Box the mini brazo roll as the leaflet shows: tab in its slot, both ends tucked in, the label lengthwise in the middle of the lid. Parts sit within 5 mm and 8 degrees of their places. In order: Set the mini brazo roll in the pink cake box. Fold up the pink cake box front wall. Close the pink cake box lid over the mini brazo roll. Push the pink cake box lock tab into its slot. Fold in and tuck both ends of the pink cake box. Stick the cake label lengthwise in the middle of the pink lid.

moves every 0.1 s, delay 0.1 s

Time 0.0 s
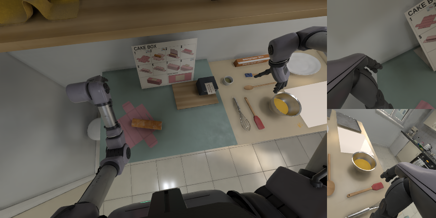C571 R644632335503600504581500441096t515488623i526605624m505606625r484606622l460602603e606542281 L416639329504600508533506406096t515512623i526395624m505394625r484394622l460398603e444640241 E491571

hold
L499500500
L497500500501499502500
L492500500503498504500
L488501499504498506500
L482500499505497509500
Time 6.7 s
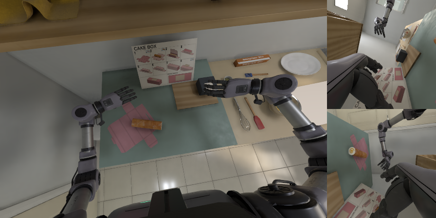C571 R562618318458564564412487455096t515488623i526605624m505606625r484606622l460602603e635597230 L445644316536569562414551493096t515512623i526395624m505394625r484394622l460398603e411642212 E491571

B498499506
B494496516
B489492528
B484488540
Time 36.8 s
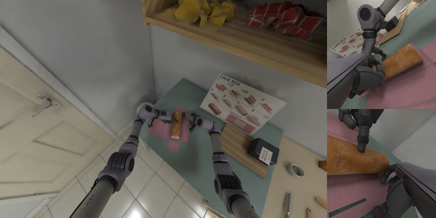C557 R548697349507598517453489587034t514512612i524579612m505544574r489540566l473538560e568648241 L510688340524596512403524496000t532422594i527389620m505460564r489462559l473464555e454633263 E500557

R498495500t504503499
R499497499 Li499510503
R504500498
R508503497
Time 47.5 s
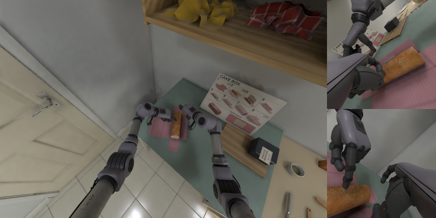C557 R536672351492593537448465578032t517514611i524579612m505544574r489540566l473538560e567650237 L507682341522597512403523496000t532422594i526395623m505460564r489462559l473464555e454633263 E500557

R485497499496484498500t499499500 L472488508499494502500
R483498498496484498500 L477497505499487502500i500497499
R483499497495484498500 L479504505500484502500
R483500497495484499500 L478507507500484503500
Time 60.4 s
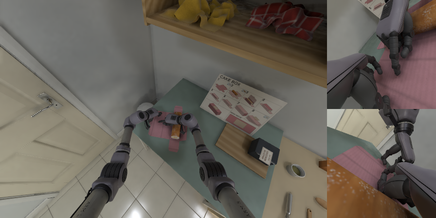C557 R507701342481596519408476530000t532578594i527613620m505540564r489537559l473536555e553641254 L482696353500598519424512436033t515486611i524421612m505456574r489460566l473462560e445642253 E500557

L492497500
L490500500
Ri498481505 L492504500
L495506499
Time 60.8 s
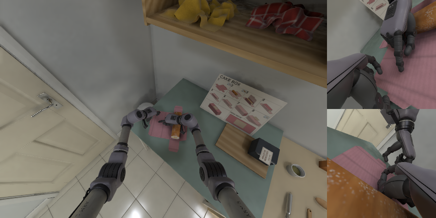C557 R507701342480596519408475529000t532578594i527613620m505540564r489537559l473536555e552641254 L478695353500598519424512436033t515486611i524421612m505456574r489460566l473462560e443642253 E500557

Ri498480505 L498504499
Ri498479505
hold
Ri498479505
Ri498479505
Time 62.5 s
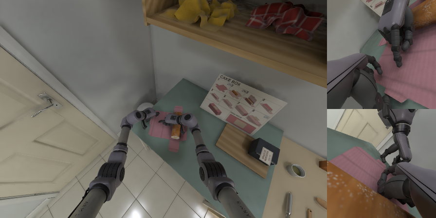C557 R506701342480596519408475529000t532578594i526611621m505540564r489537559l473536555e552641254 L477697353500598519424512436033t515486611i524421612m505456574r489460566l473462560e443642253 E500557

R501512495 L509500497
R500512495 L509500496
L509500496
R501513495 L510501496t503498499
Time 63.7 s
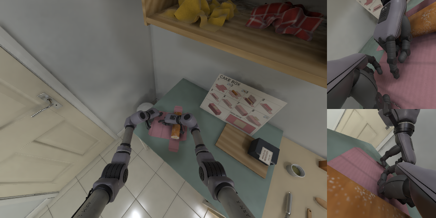C557 R505700343479596519408474529000t532578594i526608622m505540564r489537559l473536555e552641254 L484696352500598519424512437032t517485610i524421612m505456574r489460566l473462560e446642252 E500557

Ri498484504 L499502498
R503513495i498484504 L497502498t499501501
R504513495i498484504 L496503498t499502501
R504513494i498484504 L497504499t498503501
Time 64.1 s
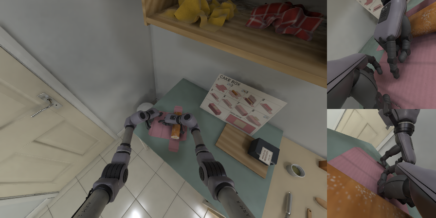C557 R506700343480596519408475529000t532578594i526609622m505540564r489537559l473536555e552641254 L484696352500598518424512437031t518485611i524421612m505456574r489460566l473462560e446642252 E500557

R504512494 L497506499
L497507498t496504501
Lt496504501
Lt498504501
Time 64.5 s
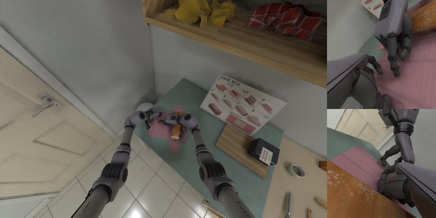C557 R506701342480596519408475529000t532578594i527611621m505540564r489537559l473536555e552641253 L483697352500598518424512437031t516485611i524421612m505456574r489460566l473462560e446642253 E500557

L500501498
R503511495i498481505 L499498498
L497495498
L495494499
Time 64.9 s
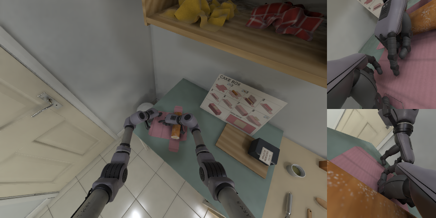C557 R506701342480596519408475529000t532578594i527611621m505540564r489537559l473536555e552641254 L483697352500598519424512437034t514488611i524421612m505456574r489460566l473462560e446642252 E500557

Ri498480505 L493495500t501499499
L491498500t501498499
L491502500
L493505500
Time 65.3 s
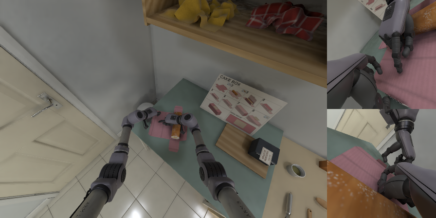C557 R506701342480596519408475529000t532578594i527611621m505540564r489537559l473536555e552641254 L479695352500598519424512437034t515488611i524421612m505456574r489460566l473462560e444642252 E500557

L497506499
Ri498479505
hold
hold
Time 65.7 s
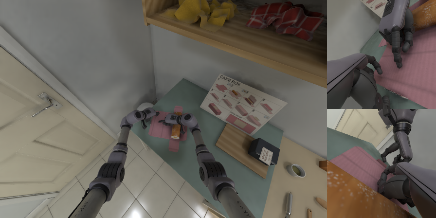C557 R506701342480596519408475529000t532578594i527611621m505540564r489537559l473536555e552641254 L477696353500598519424512437033t515487611i524421612m505456574r489460566l473462560e443642253 E500557

L503504498
Ri498479506 L505508497
Ri498479506 L508506497
R503512495i498478506 L509502497
R501512495i498479505 L508501497
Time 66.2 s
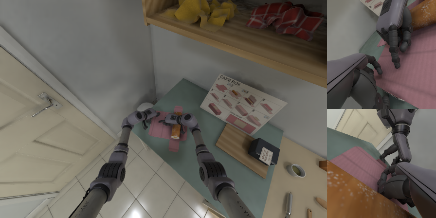C557 R506701342480596519408475529000t532578594i527611621m505540564r489537559l473536555e552641254 L479698352500598519424512437033t515487611i524421612m505456574r489460566l473462560e444642253 E500557

R500512495i498478505 L508501497
R500512495i498479505 L506500497
R500513495 L505499497t502499500
L505498497t503498500
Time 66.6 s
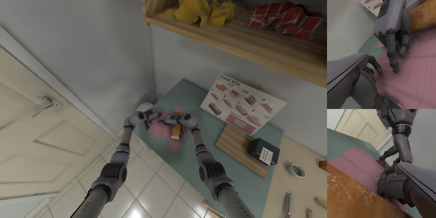C557 R506700343480596519408475529000t532578594i526609622m505540564r489537559l473536555e552641254 L482698352500598519423512437034t513488611i524421612m505456574r489460566l473462560e445642253 E500557

R501513495 L504497498
Ri498482504 L504496498t505497499
Ri498483504 L504495497
L505494497t505496498
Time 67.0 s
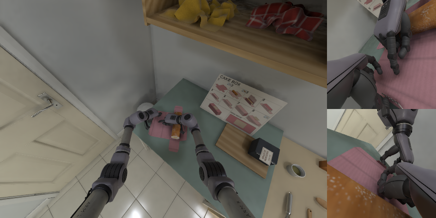C557 R506700343479596519408474529000t532578594i526608622m505540564r489537559l473536555e552641254 L482697352500598519423512437035t513489612i524421612m505456574r489460566l473462560e445642253 E500557

Ri498484503 L505494498t506496497
hold
Ri499485503 Lt506496497
Lt506496497
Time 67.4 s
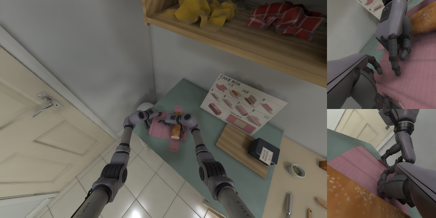C557 R506700343479596519408474529000t532578594i526607622m505540564r489537559l473536555e552641254 L482695352500598519423512437034t514488612i524421612m505456574r489460566l473462560e446642252 E500557

hold
Ri499486504
hold
hold
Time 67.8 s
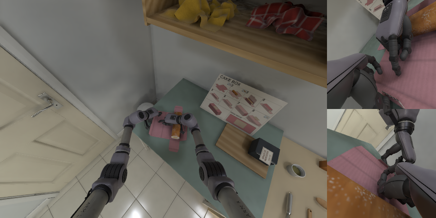C557 R506700343479596519408474529000t532578594i526608622m505540564r489537559l473536555e552641254 L482695352500598519423512437033t515487611i524421612m505456574r489460566l473462560e446642252 E500557

Ri499487504 Lt506496497
hold
Ri499488503 L506498497t506496498
L507497497
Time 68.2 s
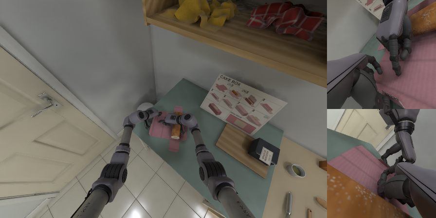C557 R506700343479596519408474529000t532578594i526608622m505540564r489537559l473536555e552641254 L482695352500598519423512437033t515487611i524421612m505456574r489460566l473462560e446642252 E500557

L509497497
L510498496
Ri499488504 L511499496
L512500496t505496499
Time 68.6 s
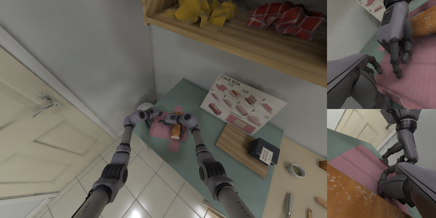C557 R506700343479596519408474529000t532578594i526609622m505540564r489537559l473536555e552641254 L484693352500598519423512437033t516487610i524421612m505456574r489460566l473462560e446643252 E500557

Ri499489503 L512502496
R502513495 L510503496
L509504496t503497500
R502512495i499488504 L508505496t502498500
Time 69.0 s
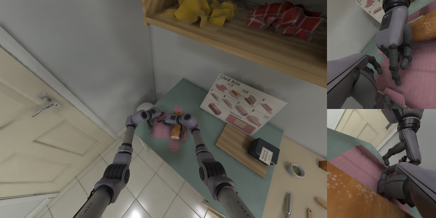C557 R506701343480596519408475529000t532578594i526610621m505540564r489537559l473536555e552641254 L487693351500598519423512437032t518486610i524421612m505456574r489460566l473462560e448643252 E500557

L507505496t502498501
R503511495 L506506497t501498501
L504506497t501498501
R502511495i499485505 L502504497
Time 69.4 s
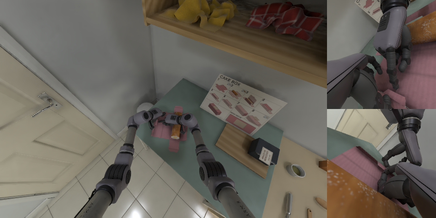C557 R507701342480596519408475529000t532578594i527612621m505540564r489537559l473536555e552641254 L490694351500598519423512437032t517486610i524421612m505456574r489460566l473462560e450643252 E500557

L500501497t500499501
R502511495 L497497498
L493495499t499501501
R502511495 L491494500t499501501
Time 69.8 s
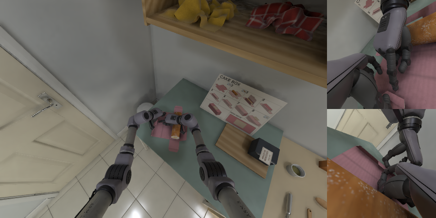C557 R507701342480596519408475529000t532578594i527613620m505540564r489537559l473536555e552641254 L490694351500598519423512437031t517484611i524421612m505456574r489460566l473462560e450643251 E500557

Ri498483505 L489496500
L486497501t499501501
L484498501t499501500
Ri498482505 L485500501
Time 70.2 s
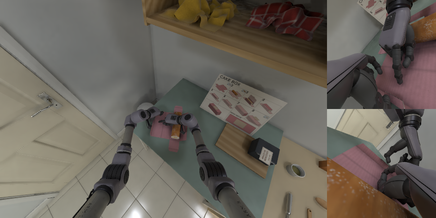C557 R507701342480596519408475529000t532578594i527613620m505540564r489537559l473536555e553641254 L485691351500598519424512437032t516486612i524421612m505456574r489460566l473462560e447643252 E500557

Ri498481505 L490501500
L495501500
Ri498480505 L499501499
hold
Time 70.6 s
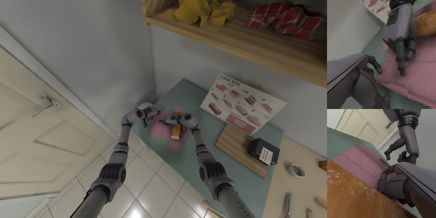C557 R507701342480596519408475529000t532578594i527612620m505540564r489537559l473536555e553641254 L480691352500598519424512437032t515486612i524421612m505456574r489460566l473462560e444642252 E500557

Ri498480505
R502508496i498479505 L501499498t500502501i500499502
R502504497 L500496499
R502493498 L499490501t500504504i500497504
R502477500i498481505 L499482503t500505506i500495506
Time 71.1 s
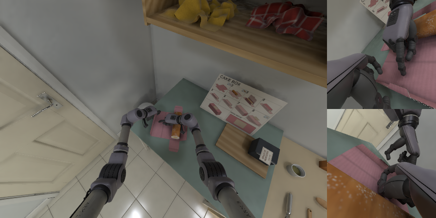C557 R506700342481596519408476530000t532578594i526610621m505540564r489537559l473536555e552641254 L480690352500598519424512437034t515488612i524420614m505456574r489460566l473462560e444642252 E500557

R501464500i499488503 L495479501500502498500t500502503i500498503
R500455498i501509498 L488480498501504496500t500504506i500496506
R498461484500503500500i502516496 L481484493501507493500t500502503i500498503
R496476464502508503500i502516496 L476490488502510489500t500504505i500497505
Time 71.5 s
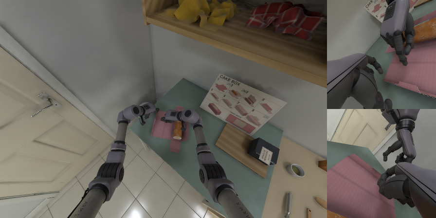C557 R507686342484597518407479530000t532578594i525593626m505540564r489537559l473536555e552643251 L477681353504598519422515439041t515492618i524415620m505456574r489460566l473462560e441642253 E500557

R494489450503511505500i501509497 L473493484502512488500t500502502i500499502
R493495447503512505500 L471495483502512488500t500503503i500498503
R494497457503510504500 L471494485502512487500
R495498471502507503500 L470494486502512487500t500502501i500498501
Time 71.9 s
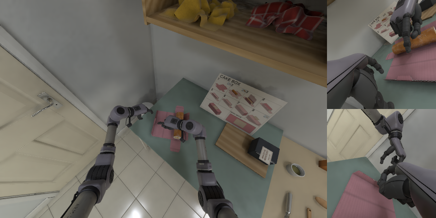C557 R505678324482595525413473542000t532578594i526609621m505540564r489537559l473536555e550654228 L467677347523595520417530453047t515496623i524411625m505456574r489460566l473462560e429642251 E500557

R497499483 L470494486502512488500t500502500i500498500
R499500494500501501500 L472494487502511489500
L476495489502509490500
L484497492501506493500i500499500
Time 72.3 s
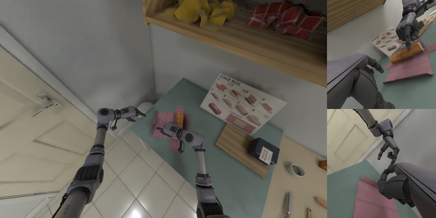C557 R503678315481594528417469547000t532578594i526610621m505540564r489537559l473536555e547657217 L455674340544588517417547470051t515499624i525408626m505456574r489460566l473462560e420639251 E500557

L491499495500504496500
hold
hold
hold
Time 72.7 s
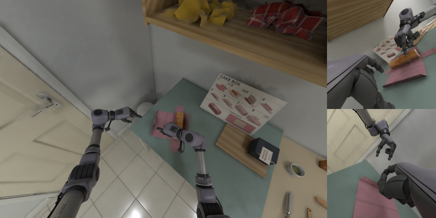C557 R503678315481594528417469547000t532578594i526610621m505540564r489537559l473536555e547657217 L450673338551584515419554476052t515499624i525408626m505456574r489460566l473462560e417638252 E500557

hold
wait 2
L500500502
L499499502
hold
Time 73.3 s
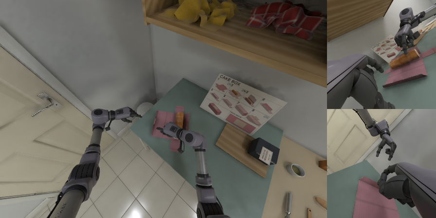C557 R503678315481594528417469547000t532578594i526610621m505540564r489537559l473536555e547657217 L450673339551585515419553476052t515499624i525408626m505456574r489460566l473462560e417637252 E500557

hold
hold
hold
B501493503
B502481508
